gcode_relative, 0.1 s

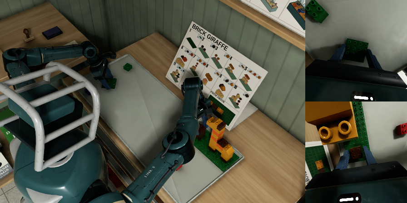R 574 -7 70, 4 -33 -94, -99 -12 0, 43. L 409 476 21, 27 -21 -94, -62 -78 0, 63. Base. Camera -1 -532 1140, 35 54 -77, 83 -55 -1

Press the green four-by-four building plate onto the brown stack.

T2 G91 G1 X0.0 Y0.0 Z0.0 A0.0 B0.0 C0.0 S53.1
